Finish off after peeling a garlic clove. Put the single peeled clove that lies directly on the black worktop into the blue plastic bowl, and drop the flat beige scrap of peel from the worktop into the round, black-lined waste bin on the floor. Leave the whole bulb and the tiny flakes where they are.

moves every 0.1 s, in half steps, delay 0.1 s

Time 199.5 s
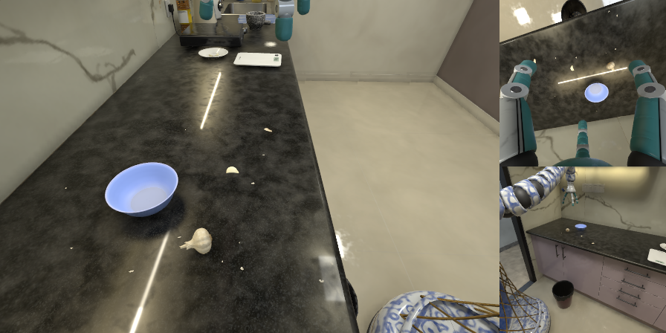C542 R506517344500600500427500432142t500418647i571541647m429541647e569454358

R503498499
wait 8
R503502499500502500500t500501500i499500500m501500500
R501514503497510503500t500512500i490494500m510494500
R499530508493522506500
R496554516490540509500t500510499i491495499m509495499
R494570523487554512500t500507499i491495499m509495499
R494582523484560513500t500506500i490495500m510495500
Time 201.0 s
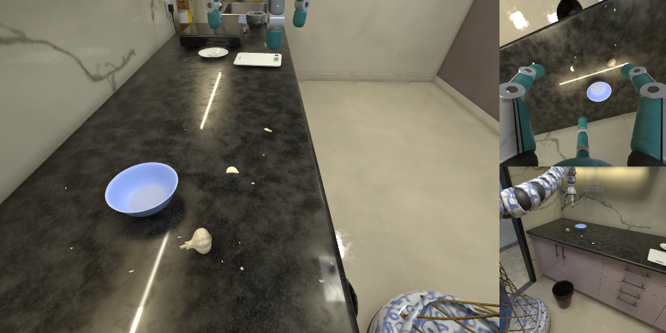C542 R505523345497600497417496444121t500431647i559534647m441534647e571465364

R495586526484564515500t500505500i490494500m510494500
R495586524484564515500t500506500i489494500m511494500
R494586523484564515500t500507500i490494500m510494500
R494586523481564516500t500508500i490494500m510494500
R494588523481566516500t500508500i490494496m510494496
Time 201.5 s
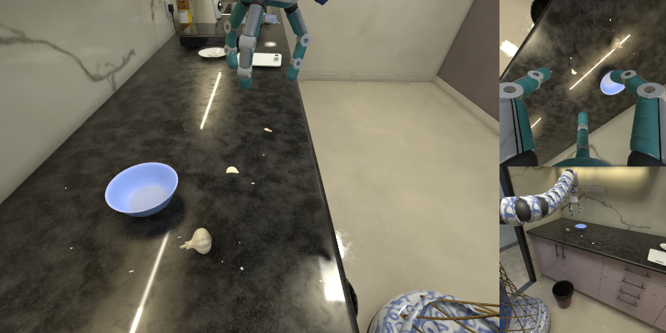C542 R503540350486599491403484482094t500440646i545526647m455526647e576484370

R495586524484564515500t500509500i490494492m510494492
R496570518487552512500t500509500i488493487m512493487
R495550513490540511500t500510499i489494490m511494490
R497536509492530510500t500512493i490494494m510494494
R497532508493526508500t500512490i491495498m509495498e521552478
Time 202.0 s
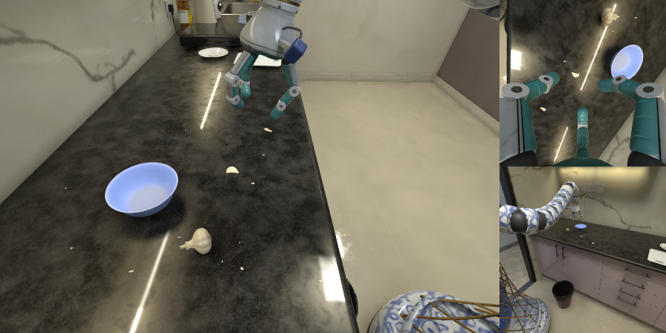C542 R501556354472595489406476524058t500454646i528516635m472516635e585503370

R497534508493526506500t500512488i489493499m511493499e515558465
R497536508493528506500t500511492i490494499m510494499e512566451
R497546509493532506500t500508496i495497500m505497500e514570445
R496550511493536508500t500506499i496498500m504498500e514570444
R497556514492538510500t500505500
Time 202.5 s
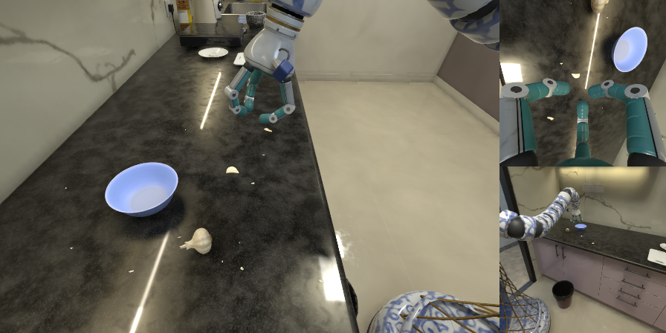C542 R500564357465593490416473546024t500473633i515508633m485508633e589518361

R497562514490544509500t500505500
R496572518489554513500t500507500
R495582519487560512500t500506500
R494588521486564514500t500506500
R495582519487560512500t500502499i497498498m503498498
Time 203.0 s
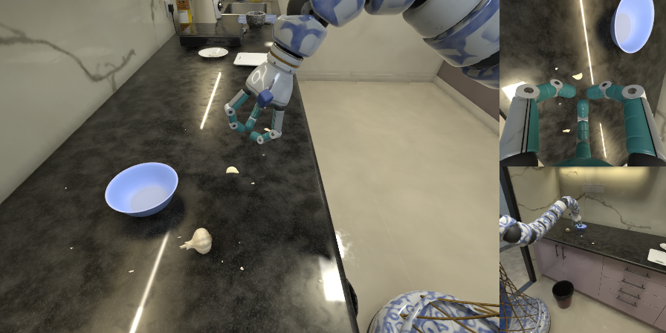C542 R498578361456589497440473575016t500482633i513507633m487508633e593534350

R496564516491548512500t500502500i501500500m499500500e511570453
R497544509495534509500i501500500m499500500e508558462
hold
hold
hold
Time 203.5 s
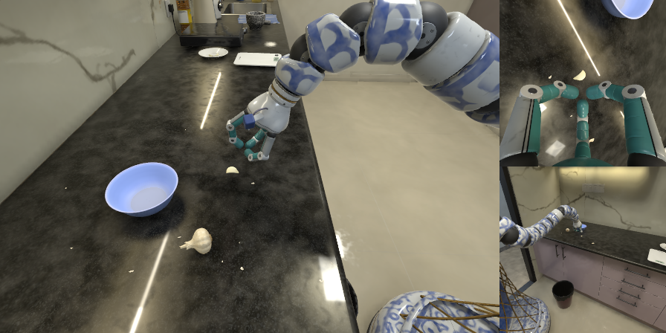C542 R498589364451587504464475590014t500485633i513507632m487507632e595543344

hold
hold
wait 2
R501498496
hold
R501498496
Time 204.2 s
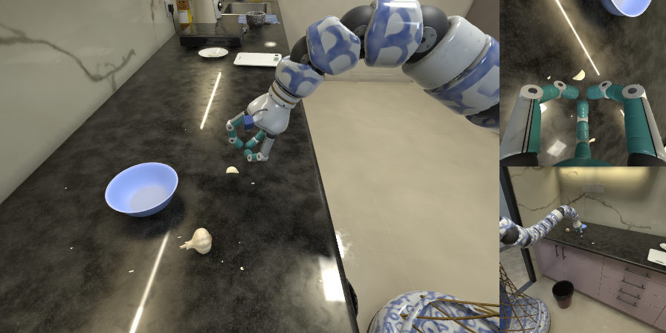C542 R497589364450587505465475590014t500485633i513507632m487507632e595544343

hold
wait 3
Re499496502
R501500498e504494501
Re503490503
Re505488504
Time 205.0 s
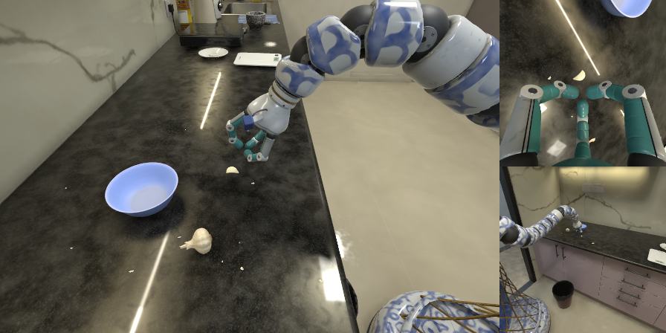C542 R497589363450587505465475590014t500485633i513507632m487507632e595543343

Re505486504
Re505482504
Re506478507
Re508476507
Re508478507
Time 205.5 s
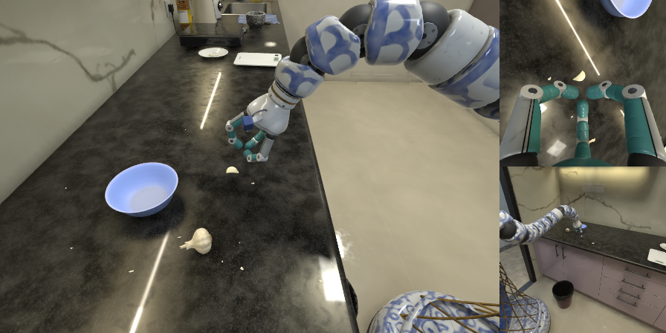C542 R497589364450587505465475590014t500485633i513507632m487507632e596539344

Re506480507
Re507482505
Re506478507
Re506474507
Re507472509
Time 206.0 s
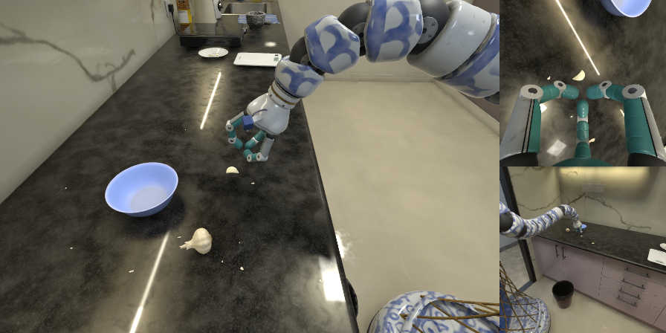C542 R497589364450587505465475590014t500485633i513507632m487507632e597534345

Re507472511
Re506472513
Re505476510
R503498497e504480508
Re504482508
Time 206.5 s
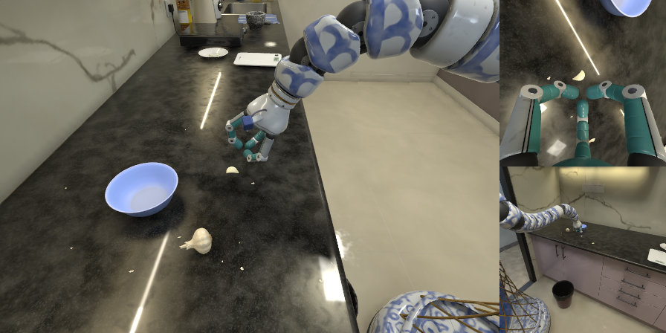C542 R497589364450587505465475590014t500485633i513507632m487507632e598529347

hold
Re500492504
hold
hold
hold
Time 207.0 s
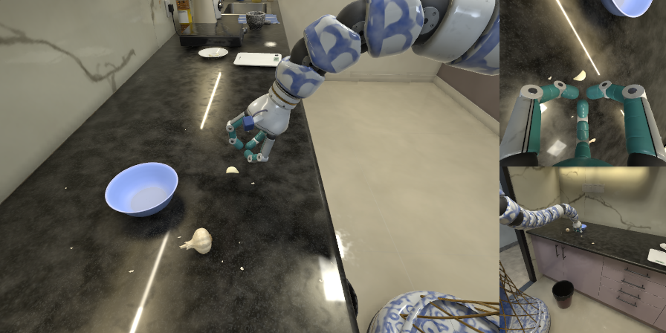C542 R497589363450587505465475590014t500485633i513507632m487507632e598527348

hold
R480508501499500502500
R458520504
R443534509e447490562
R439538509499500502500e441490557
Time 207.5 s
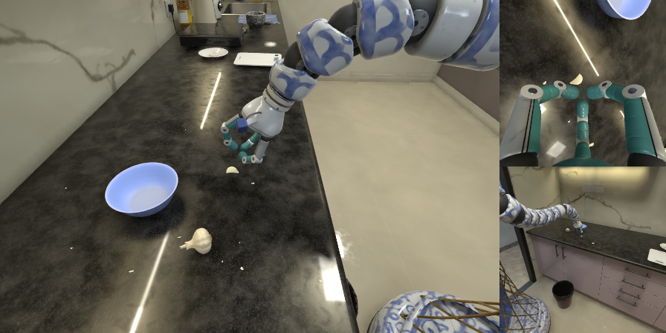C542 R493592364450586505465475590014t500485633i513507632m487507632e596527351

R437538509e435486549
R445534510
R459538506499500502500
R475538506
R487536501
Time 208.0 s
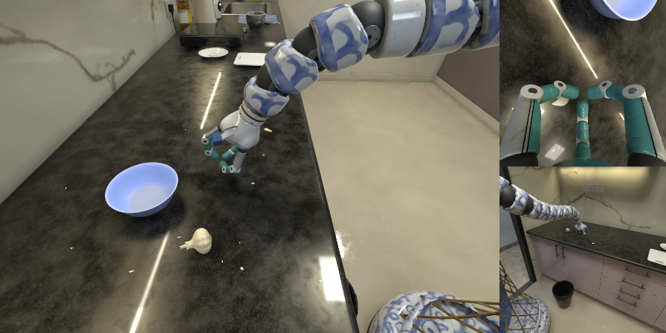C542 R481601366449586505465474590014t500485633i513507632m487507632e581521362

R509528499
R526514499
R541506498499498497500
R552502498500498494500
R561498497500496489500
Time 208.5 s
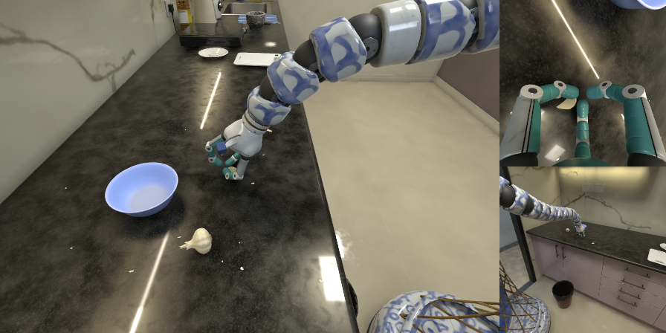C542 R486605366450586504464475590014t500485633i513507632m487507632e586526361

R572500497500496483500
R579500495499494480500
R581500496499494480500
R584502493499494480500
R581502494501496481500
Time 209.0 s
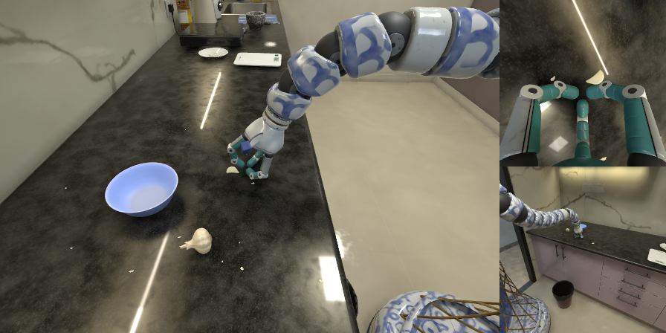C542 R502605365460592501458481589014t500485633i513507632m487507632e595532355

R574502495500496483500
R562498495501496485500t500493500i506504500m494504500
R532482495t500489500i509506500m491506500
R508468495501498492500
R496450499502500490500
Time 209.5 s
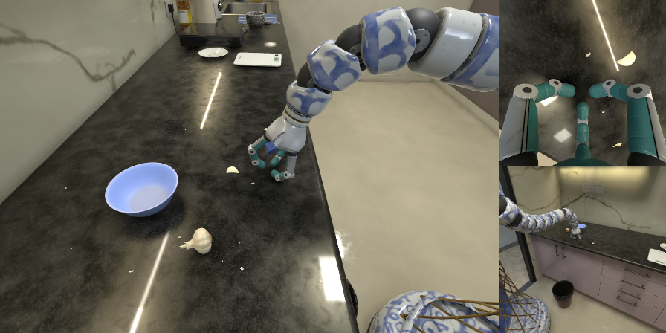C542 R513603364468595500455485588031t500475633i520512632m480512632e600534349

R502444501501500485500
R518442498500500477500
R529442498498500470500
R531448497498500470500
R526458499498500476500e469446525
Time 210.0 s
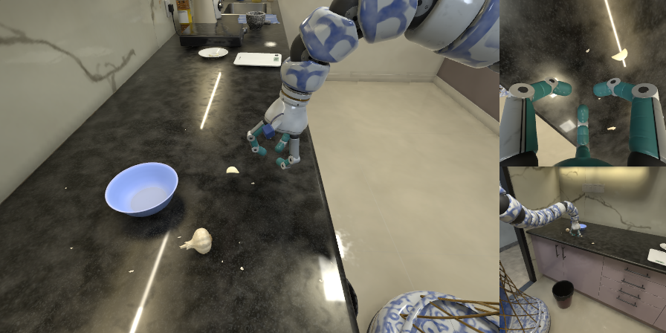C542 R516592364482598500453491588036t500474633i522513632m478513632e593523351

R518476498499500485500
hold
R506496496
hold
hold
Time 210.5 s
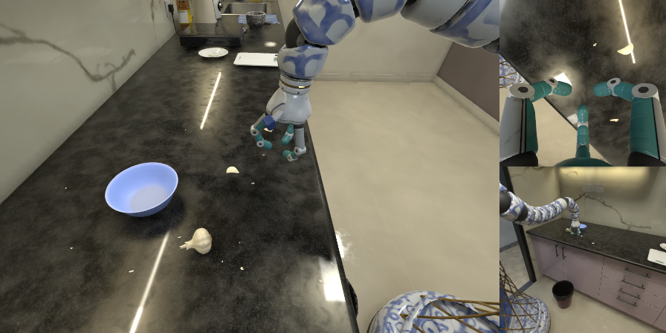C542 R518589364489599500452495588036t500474633i522513632m478513632e591519353

hold
hold
hold
R502498501
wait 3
R498500499t500503500i499499500m501499500
R483504500500502506500t500513500i490494500m510494500
R461510501501504513500t500513500
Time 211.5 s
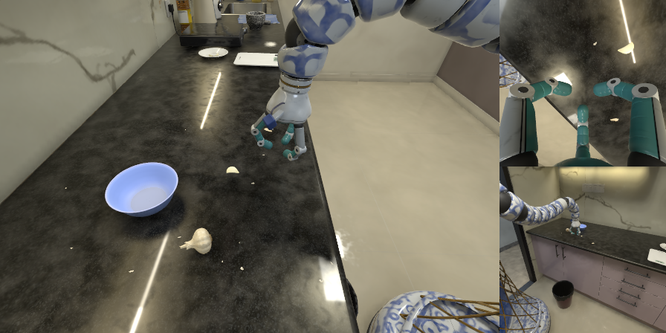C542 R518589365489599500452495588034t500475633i522513632m478513632e591519354

R432516500502504524500t500511500i490494500m510494500
R406520501502504535500t500502497i494496496m506496496
R390526502502506541500t500501500i497498500m503498500
R386530503502506546500t500504497i493496495m507496495
R390530504502506546500t500511493i485492489m515492489
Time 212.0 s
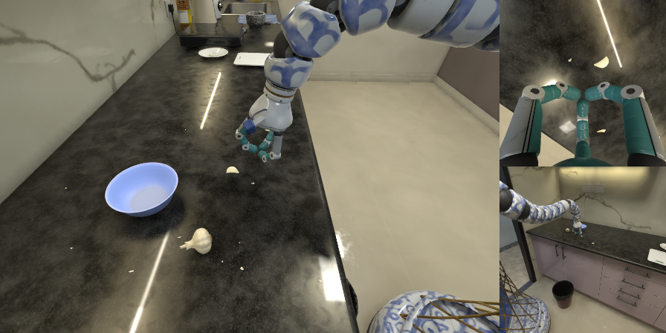C542 R501594365471596502457485589008t500487632i510506631m490506631e587521359

R397526501504506542500t500502499i497498499m503498499
R421526501503504533500t500497503i503502504m497503504
R445526499500502523500i504503504
R468528499
R480528497499500508500
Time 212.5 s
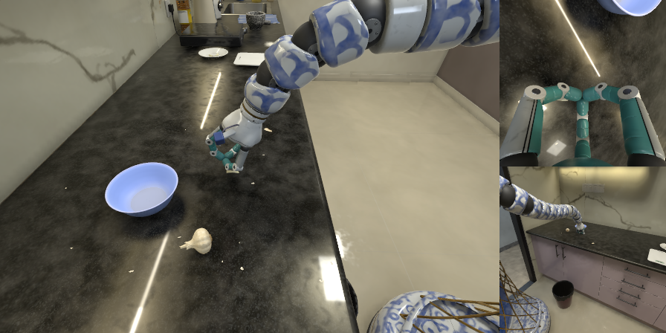C542 R484600366452587505465475590004t500489632i509505632m491505632e582521362

R490534498
R492528497
R508522501e500502506
R520506499e525520503
R533504497e541536498
